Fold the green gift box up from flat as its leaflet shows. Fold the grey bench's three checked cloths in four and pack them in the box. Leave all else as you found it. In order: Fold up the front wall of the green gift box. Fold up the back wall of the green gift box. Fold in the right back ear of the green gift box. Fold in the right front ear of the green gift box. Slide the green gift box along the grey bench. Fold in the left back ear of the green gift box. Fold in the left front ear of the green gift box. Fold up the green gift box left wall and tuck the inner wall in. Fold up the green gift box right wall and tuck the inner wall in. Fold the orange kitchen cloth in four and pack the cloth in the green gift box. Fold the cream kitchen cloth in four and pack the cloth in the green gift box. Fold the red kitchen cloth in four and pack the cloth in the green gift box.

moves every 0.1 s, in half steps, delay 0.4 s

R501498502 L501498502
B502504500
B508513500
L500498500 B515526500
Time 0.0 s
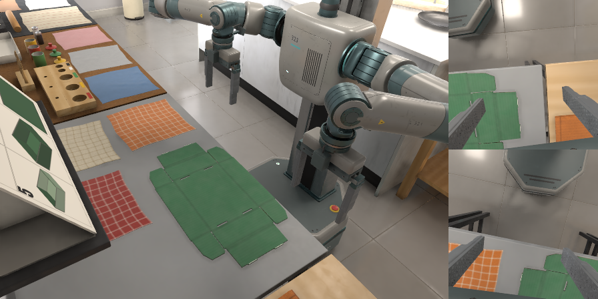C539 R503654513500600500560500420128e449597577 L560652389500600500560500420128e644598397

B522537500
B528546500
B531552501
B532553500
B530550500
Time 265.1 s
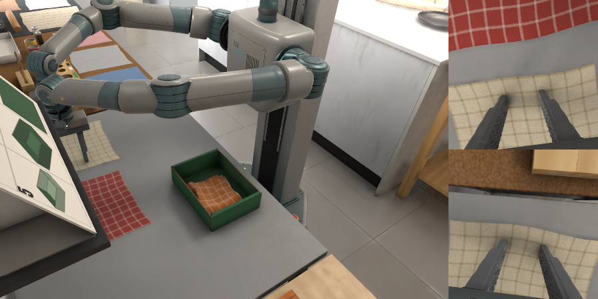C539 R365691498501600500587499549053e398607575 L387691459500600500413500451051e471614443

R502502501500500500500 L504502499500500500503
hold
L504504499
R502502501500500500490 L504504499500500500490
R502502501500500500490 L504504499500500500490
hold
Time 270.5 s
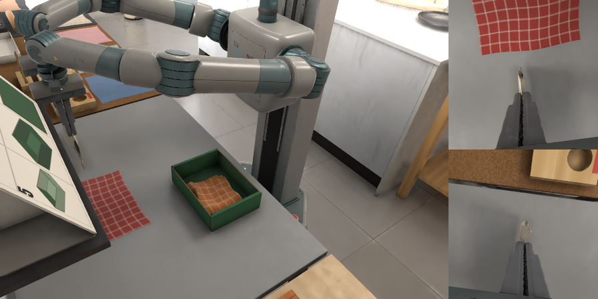C539 R368659495500600500585500553002e401592574 L392659457500600501415501447002e475596440

hold
hold
hold
hold
hold
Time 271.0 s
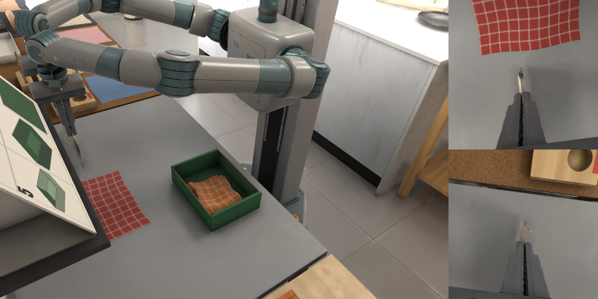C539 R368659495500600500585500553002e401592574 L392659457500600501415501447002e475596440

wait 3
R506506502499500502500 L508506502499500502500
R511516505499500504500 L511516505497500503500
R516526509496500507500 L516526509496500507500
R522530512494500509500 L522532512494500509500
R527532516492500512500e495506540 L529532514492500512500
R532532519492500514500 L535532518492500514500e526496457
R536530520489500516500 L538532519491500516500e528492458
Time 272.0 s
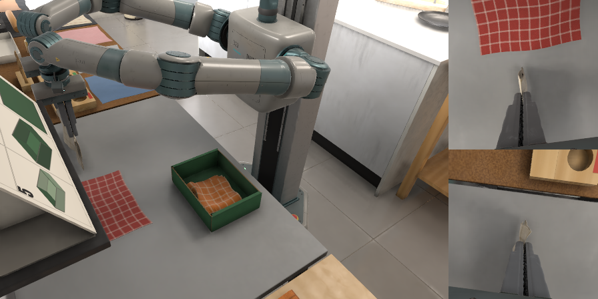C539 R369661496499600499585501553002e400593575 L393661458499600500415499447002e476597438

R537530523489500516500 L538530521489500516500
R537530523489500518500 L537530523489500518500
R537528523489500518500 L537528523489500518500
R537528523488500520500 L537530523488500520500
R538528521486500519500 L538528521488500520500
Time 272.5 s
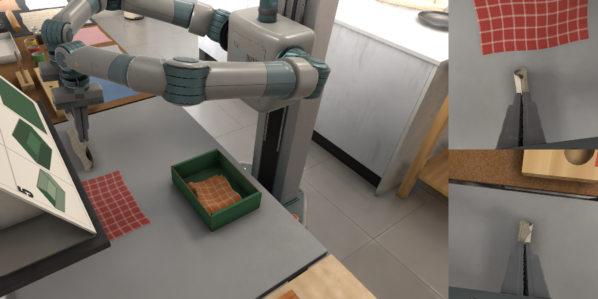C539 R374668499489599493584513553002e400593586 L398668462489599493416487447002e482596429

R536530520486500519500 L538530521488500520500
R535530522488498520500 L538530521489500518500
R536532520489498518500 L536532520489500518500
R535532522489500518500 L534532520488500520500e499498502
R534534520489500518500 L534532520488500520500
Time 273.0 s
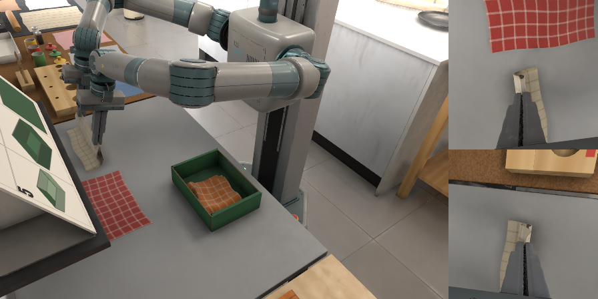C539 R382675504475596485581529551002e400595597 L406675466475596484419471449002e486594424

R534532520489500518500e499524520 L534532520489500518500
R534530520489500516500 L534530520489500516500
R533524517490500514500 L533526517491500512500
R527518516493500511500 L527520516493500511500
R523512513495500509500 L523514513494500507500
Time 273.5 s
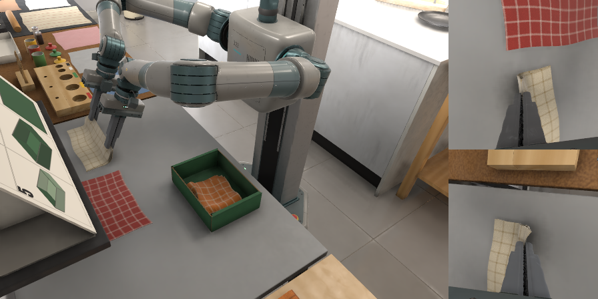C539 R389682509463590476576544548002e400600605 L413682471462589477424455452002e487593423

R514508508
hold
hold
hold
R502496501500500500517 L502498501499500502517
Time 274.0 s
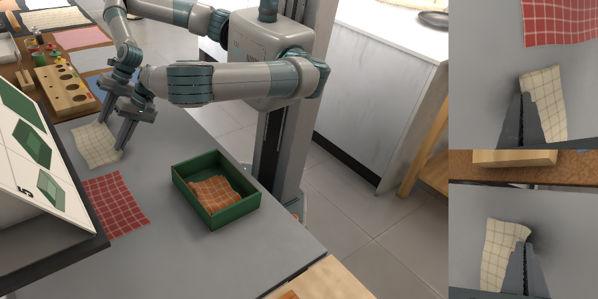C539 R394687512455584471571554545002e400605609 L418687474455585471428447455002e485595425

R504494501500500500520 L504496501499500502520
R506490502 L506490502
R508484502 L508484502
R513474506 L513474506
R520464510 L520464512
R529452516 L529452516
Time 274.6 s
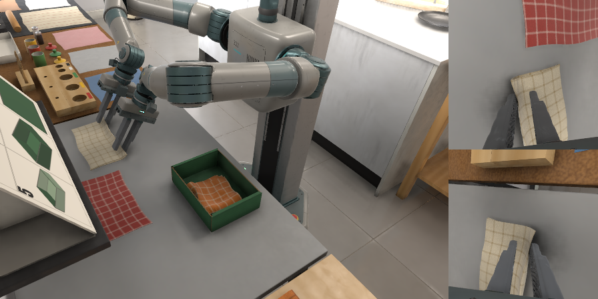C539 R395687512455584471571554545022e400606609 L419688475454584471429446455022e484595425

R532446519 L533446517
R523458515 L525458513
R514478508
hold
R502498499
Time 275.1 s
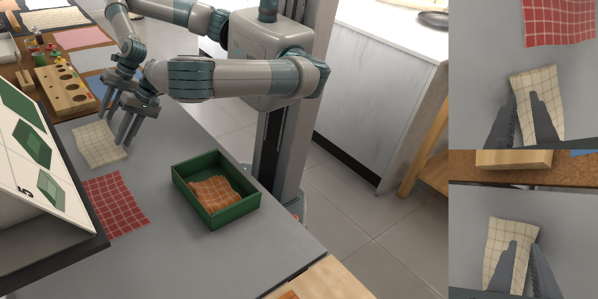C539 R397682514455584471571554545022e400603610 L421682476454584471429446455022e486591425

hold
hold
hold
R496494507503500497500 L499496502504494499503
R487490517506500491505e508486523 L497494503509486498507
